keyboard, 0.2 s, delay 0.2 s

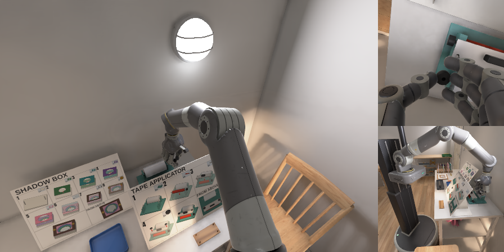R -79 801 674, 0 100 0, -74 0 -68, 19, tips 0 -18 174, 30 13 176, 0 25 179, -30 13 176. Base. Camera 937, 0 64 77, 100 0 0

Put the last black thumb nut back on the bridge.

> a3 s12 q12 x15
